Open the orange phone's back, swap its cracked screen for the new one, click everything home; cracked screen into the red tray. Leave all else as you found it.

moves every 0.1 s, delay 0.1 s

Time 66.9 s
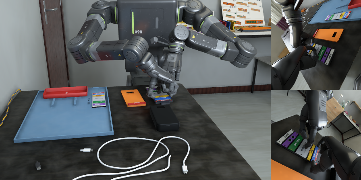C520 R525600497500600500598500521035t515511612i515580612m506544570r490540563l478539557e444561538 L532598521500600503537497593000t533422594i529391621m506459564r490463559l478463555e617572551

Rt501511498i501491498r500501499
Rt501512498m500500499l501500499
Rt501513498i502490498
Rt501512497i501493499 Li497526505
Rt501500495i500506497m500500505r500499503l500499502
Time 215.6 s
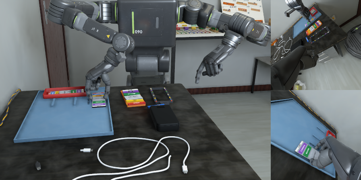C520 R464598497500600500401500487024t515520624i515573625m507543575r490540566l479539560e426523538 L575585505511599502597489523000t533423594i528391621m506459564r490463559l478463555e639552566

Rt500502500i500497500
Rt500508500i500491500
Rt500511500i500489500
Rt500511500i500493500
Rt501503499i501495499
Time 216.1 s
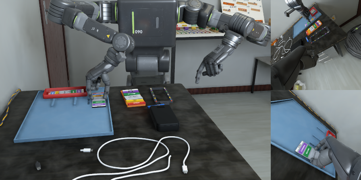C520 R464598497500600500401500487019t515522625i514569626m507543575r490540566l479539560e426523538 L575586505511599502597489523000t533423594i528391621m506459564r490463559l478463555e639552566

Rt501511497i502487496m500500498r500500498l500500498
Rt502518495i503480494m500500497r500500497l501500497
Rt502522494i503478493m500500497r500500497
Rm500500497r500500497l501501497
Rm500500497r500500497
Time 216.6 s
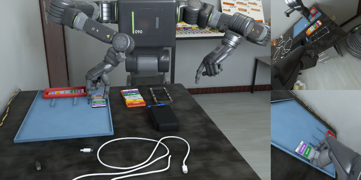C520 R464598497499600500401499487019t515521625i515568626m507543572r490540564l479539557e426523538 L574585505511599502597489523000t533423594i528391621m506459564r490463559l478463555e639552566

Rm500500497r500500497l500500498
Rm500500497r500500497l500500498
hold
Rm500500497r500501497l500501498
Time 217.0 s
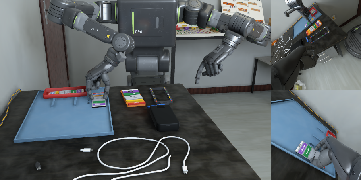C520 R464598497500600500401499487019t515522625i514568626m507543567r490540560l479540554e426523538 L574585505511599502597489523000t533423594i528391621m506459564r490463559l478463555e639552566

hold
Rm500500497l500501498
R500498502m500501498r499501499
R500490502
R502483502500496500500
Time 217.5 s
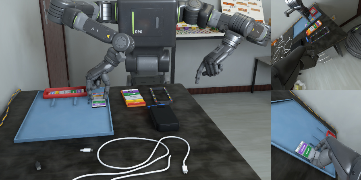C520 R464598497500600500401500487020t515521625i514568626m507544564r490541557l478541552e426523538 L575586505511599502597489523000t533423594i528391621m506459564r490463559l478463555e639552566

R505479502500489500500m500501499r500501499l500501499
R512483504500477500500e497484504
R520490505500464500500e495485505
R526496506500454499500e493489506
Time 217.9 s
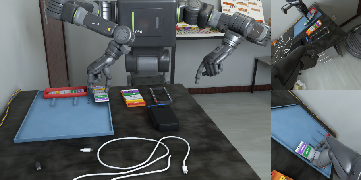C520 R466592498499600500404500471020t515521625i514568626m507545563r490542556l478542551e425518539 L574585505511599502597489523000t533423594i528391621m506459564r490463559l478463555e639552566

R528498506500450500500e488490508
R529499507500449500500e486492509
R529498507500449500500e484495510
R529499507500449499500e483497511
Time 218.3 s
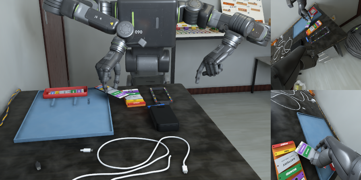C520 R477591500499600500442500418020t515521625i514568626m507545563r490542556l478542551e422514542 L575585505511599502597489523000t533423594i528391621m506459564r490463559l478463555e639552566

R529498507500449499500e483499511
R528498507499449499500e484499511
R528499507499448499500e488499509
R528499507498449499500e493497506
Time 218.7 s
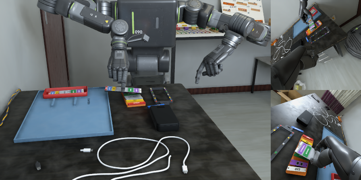C520 R489591503499600500510500400020t515521625i514568626m507545563r490542556l478542551e415512546 L574586505511599502597489523000t533423594i528391621m506459564r490463559l478463555e639552566

R528498506498450498500e501493502
R525498506499455498500e509484499
R520498504499464498500e517477496
R516498503499472499500e518482495 Le500500500
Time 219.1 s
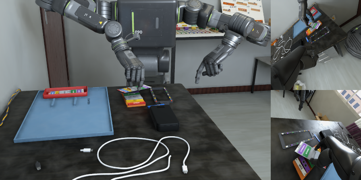C520 R500591506501600498571498430020t515521625i514568626m507545563r490542556l478542551e415509547 L574585505511599502597489523000t533423594i528391621m506459564r490463559l478463555e639552566

R514498502498475499500e507504494
R515498502498473499500e493533493
R516499504499469499500e489556491
R517499505499466499500e496562490
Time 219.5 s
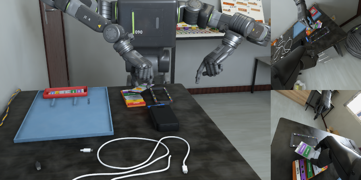C520 R507590507503600497592496461020t515521625i514568626m507545563r490542556l478542551e419510545 L575586505511599502597489523000t533423594i528391621m506459564r490463559l478463555e639552566

R515501505499470499500e505550490
R512503504498477499500e509532492
R507504503499486499500e508516495
hold
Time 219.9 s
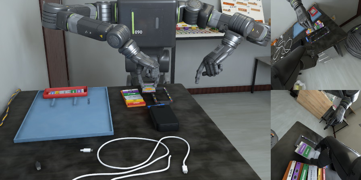C520 R514591508505600497600495500020t515521625i514568626m507545563r490542556l478542551e419529541 L574586505511599502597489523000t533423594i528391621m506459564r490463559l478463555e639552566

hold
R499500501
hold
hold
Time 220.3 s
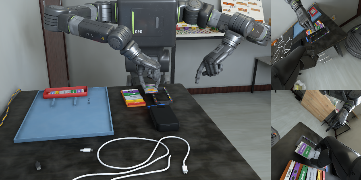C520 R514592509506600497600495506020t515521625i514568626m507545563r490542556l478542551e420530541 L574585505511599502597489523000t533423594i528391621m506459564r490463559l478463555e639552566

hold
R513501502500498499500
R525503502501496498500
R528506503501496497500
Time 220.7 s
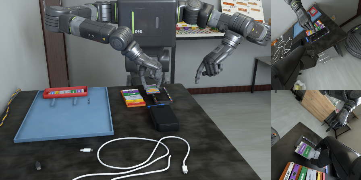C520 R518593509506600498600494507020t515521625i514568626m507545563r490542556l478542551e421531540 L574585505511599502597489523000t533423594i528391621m506459564r490463559l478463555e639552566

R520508502501498498500
R510507502500499499500
R503505501
R499503501
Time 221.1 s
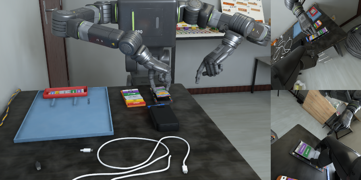C520 R525596509508600499599492510020t515521625i514568626m507545563r490542556l478542551e428535537 L575586505511599502597489523000t533423594i528391621m506459564r490463559l478463555e639552566

hold
R498501502
R498500503
R498500504500500501500
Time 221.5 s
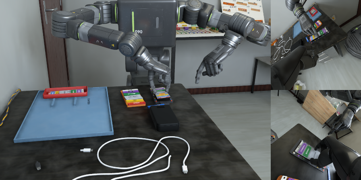C520 R525597510508600499599492510020t515521625i514568626m507545563r490542556l478542551e428536537 L574585505511599502597489523000t533423594i528391621m506459564r490463559l478463555e639552566

R498500503501500502500
R500501502502500503500e507494496
R501501500503500504500e510494495
R502501500503500504500
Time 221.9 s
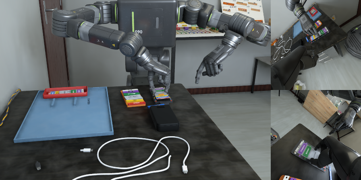C520 R524598511505600501599495510020t515521625i514568626m507545563r490542556l478542551e429535537 L574586505511599502597489523000t533423594i528391621m506459564r490463559l478463555e639552566

R501501500503500503500
R500501500503500502500
R500501500504500501500r500501500
Rt501516496i503485495m500499502r500500501l500499501
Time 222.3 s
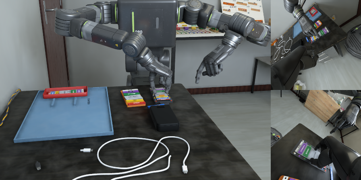C520 R525598510501600506599498510020t515521625i514568626m507545563r490542556l478542551e432534535 L575585505511599502597489523000t533423594i528391621m506459564r490463559l478463555e639552566

Rt500506499i501496499m499498507r500499503l501498505
Rt500499500i501505500m499500508r500498508l500499506
Rt500498500i500506500r500499505l501498507
Ri500506500m500501504
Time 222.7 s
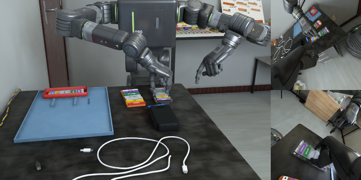C520 R525598510501600508600499510021t515522624i515571626m506544570r490541562l478540556e433534535 L574585505511599502597489523000t533423594i528391621m506459564r490463559l478463555e639552566

Ri500502500r500500502
Rt500497500l500500501
Rm500499501r500500502
Rt499497500r500500502
Rm500499501
Rm500500501
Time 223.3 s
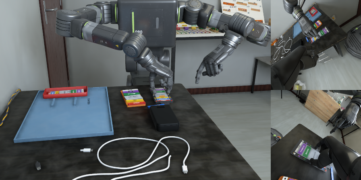C520 R525598510501600508600498510024t515520624i515574626m506544573r490541565l478539560e433534535 L575585505511599502597489523000t533423594i528391621m506459564r490463559l478463555e639552566

hold
hold
R498493501497500500500t500492500i500505500
R498486501495500501500t500490500i500506500
R499482502494501501500t500493500
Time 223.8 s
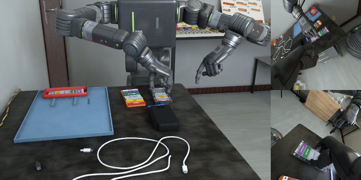C520 R525597510501600505600499510030t515515624i515577626m506544574r490541566l478539560e433534535 L574586505511599502597489523000t533423594i528391621m506459564r490463559l478463555e639552566

R500485502495501500500t500499500
R500491502497500500500t500502500
R500495501
hold
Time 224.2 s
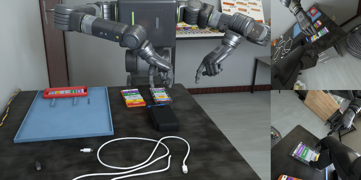C520 R525592510500600500600500509034t515513624i515580626m506544574r490541566l478539560e431529536 L574585505511599502597489523000t533423594i528391621m506459564r490463559l478463555e639552566

hold
R499499501
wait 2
R487499505500499500500
R474500509500497500500e479500509
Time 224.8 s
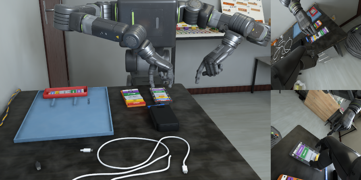C520 R525592510500600500600500510034t515513624i515580626m506544574r490541566l478539560e431529536 L575585505511599502597489523000t533423594i528391621m506459564r490463559l478463555e639552566

R460501513500494500500e468502515
R453501515500492500500e463504519
R450501516500492500500e461506523
R453501515500493500500e465506523
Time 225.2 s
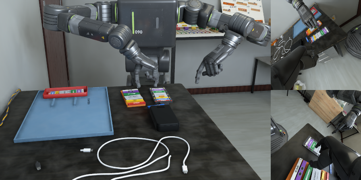C520 R509593515500600499598500518034t515513624i515580626m506544574r490541566l478539560e420530541 L574586505511599502597489523000t533423594i528391621m506459564r490463559l478463555e639552566

R463501512500495500500e474504519
R474502509501496500500e483503513
R487500505
R495500502
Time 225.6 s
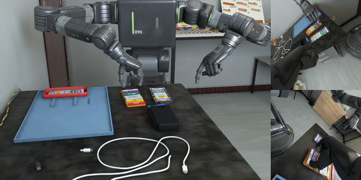C520 R495594519500600500597500525034t515513624i515580626m506544574r490541566l478539560e408531549 L574585505511599502597489523000t533423594i528391621m506459564r490463559l478463555e639552566

R499500501
hold
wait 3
R499504501
R499509501500499500500
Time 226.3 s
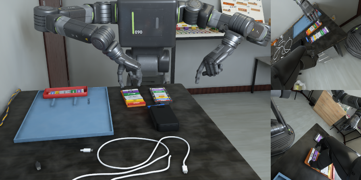C520 R495594519500600500597500525034t515513624i515580626m506544574r490541566l478539560e407531549 L574585505511599502597489523000t533423594i528391621m506459564r490463559l478463555e639552566

R499511501
R499508500
hold
R499502501
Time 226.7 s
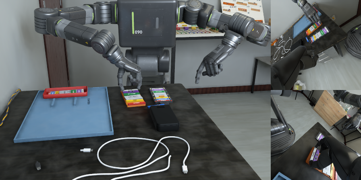C520 R494598519500600500597500526034t515513624i515580626m506544574r490541566l478539560e407534549 L574585505511599502597489523000t533423594i528391621m506459564r490463559l478463555e639552566

Rt500503501i500497500
Rt500505500i499500500
hold
hold
Rt500504500
Rt500504500
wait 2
Rt500504500
hold
Rt500506499i501493499m500500499r500500499
Rt501513498i502486498m500500497r500500497l501500498
Rt501520497i502480497
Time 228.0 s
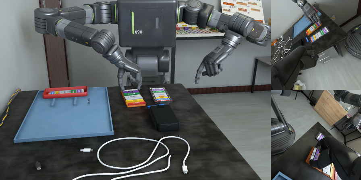C520 R494597519500600500597500526031t515516624i515580625m506544574r490541566l478539560e408533549 L574585505511599502597489523000t533423594i528391621m506459564r490463559l478463555e639552565

Rt501519497m500500497r500500497l501500497
R499502502500500500500m500500497r500500497
Rm500500497r500500497l501500497
Rm500500497r500500497
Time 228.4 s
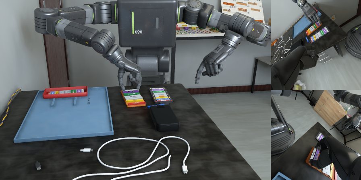C520 R494597519500600500597500526028t515517624i515577625m506544570r490540562l479539556e408533549 L574585505511599502597489523000t533423594i528391621m506459564r490463559l478463555e639552565

hold
Rm500500497r500501497l500500498
hold
R499499501m500500497l500501498
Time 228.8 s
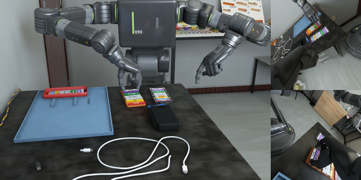C520 R494597519500600500597500526028t515517624i515577625m506544566r491541558l479539553e408533549 L574585505511599502597489523000t533423594i528391621m506459564r490463559l478463555e639552566

R499492501
R505487503500501500500i502483497m500501498r499501499l500501499
R514486506500502500500
R528490509500504500500e514490489
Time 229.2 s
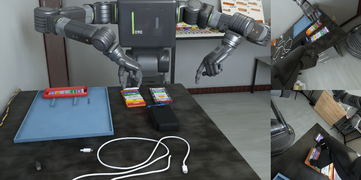C520 R496594519500600500597500525028t515518624i515578625m506544563r490542557l479540552e407532549 L574585505511599502597488523000t533423594i528391621m506459564r490463559l478463555e639552566

R542495512500507500500r500501499l500501499e523489483
R549498514499508500500e530488480
R551499515499508499500e535488479
R541502513500507499500
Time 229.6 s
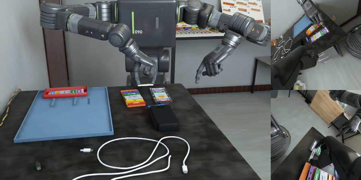C520 R512593524499600500599501516028t515518624i516578625m506545563r490543556l478541551e416528543 L575585505511599502597489523000t533423594i528391621m506459564r490463559l478463555e639552566

R526508509
R512509505500502500500
hold
R500501501
